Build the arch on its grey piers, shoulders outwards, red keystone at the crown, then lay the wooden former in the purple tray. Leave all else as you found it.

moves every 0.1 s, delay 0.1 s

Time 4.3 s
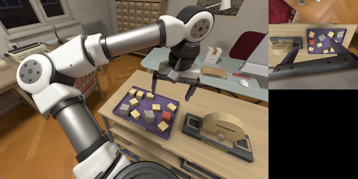C543 R534573324500600500403500524110e449539308

R494521509497486500460
R496518508497483500500
R497516507497481501460
R497515506497480500500
R496515506497480500500
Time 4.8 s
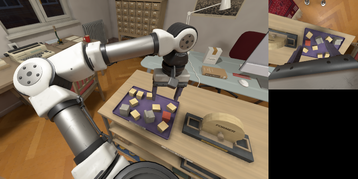C543 R532582327500600495400500495066e446540306

R496515506497480499500
R497515506496481499500e496511502
R498515506496481499500e494517504
R497516506496481499500
R497515506497480499500
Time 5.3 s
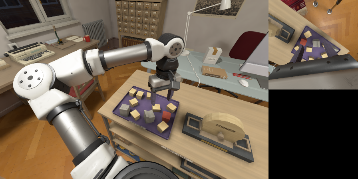C543 R530590330505599489408500462066e444545306

R497515506497480498500
R498515506498481498500
R498515507498481498500
R497515507497480498500
R497515507497480497500
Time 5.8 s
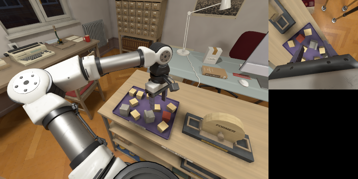C543 R529597334512598487426500432066e440547303

R497515507498481497500
R498515507498481497500
R498515507498481497500
R498515507498480497500
R498515507499480497500
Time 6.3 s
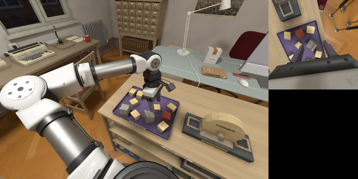C543 R528605337522597489454500411066e436550300

R498515507499481496500
R497515508499481496500
R497515508499480496500
R497515509500480497500
R498515508500481497500e494499491
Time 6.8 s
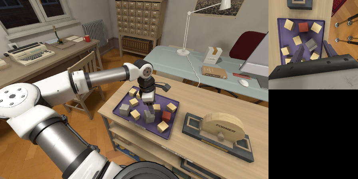C543 R527613341531595496487501401066e433552295

R497515509500481496500e495499491
R497516509500480496500
R496517509500481496500
R496518508501486497500
R497518507501491498500
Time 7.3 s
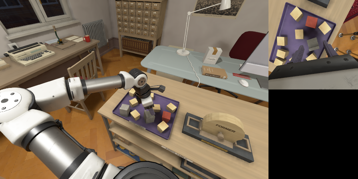C543 R525620346536593506517500401066e431552292

R498513504500495499500
R499505502500498500500
hold
hold
hold
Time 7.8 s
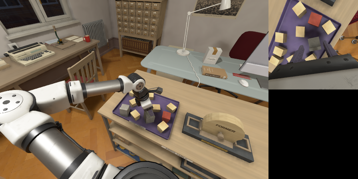C543 R524625347536593509523501403066e430554292

R502511500
R503522500
R503530500
R501532500
R500529500
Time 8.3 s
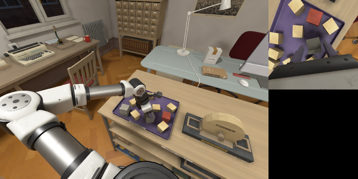C543 R525635347536593509522501403066e430558295

R499523500
R500515500
R500508500
R500503500
hold
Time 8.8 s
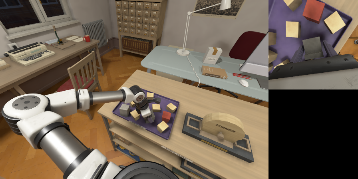C543 R525642347536593509522501403066e431561296

hold
R500500500500500500472
hold
hold
hold
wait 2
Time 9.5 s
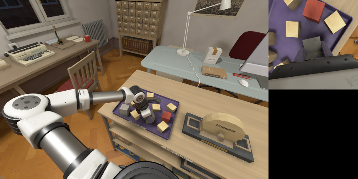C543 R525642347536593509522501403050e431561296

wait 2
R500491500
R500480500
R501464500
R504452498500501500500
R512447493501505500500
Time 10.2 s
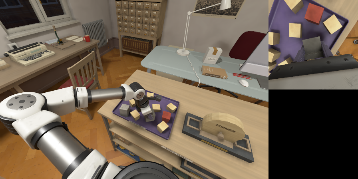C543 R526633347536593509522501403050e431555294

R522451488502509500500
R534461483502514500500
R544473480502517500500
R551487480502518500500
R554499482503518499500
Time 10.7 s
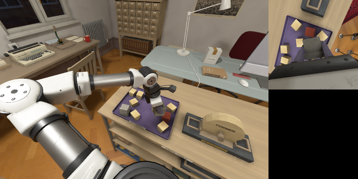C543 R541613339537593504502504400050e439548302

R555509487503519499500
R554515491503519499500
R554518495502519499500
R554519499503518499500
R553518503503517499500
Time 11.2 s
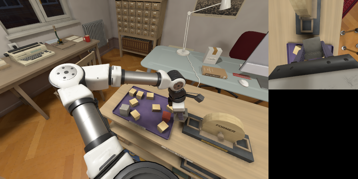C543 R566618334538593497472508404050e456551320

R549516505502515499500
R537515504501509499500
R523513503501504499500
R509508502
R502502501
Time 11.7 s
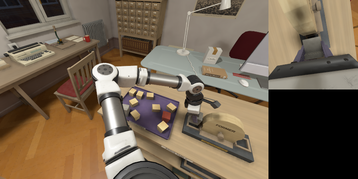C543 R588628336538592491453511412050e477559333

hold
hold
hold
R503502498
R506504497
R506506497
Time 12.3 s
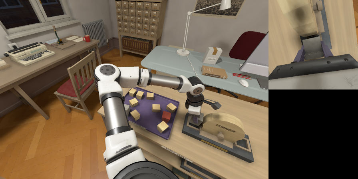C543 R589629335538592491453511412050e478560333

R503505499
R502505499
R503504499
R502505499
R501505499
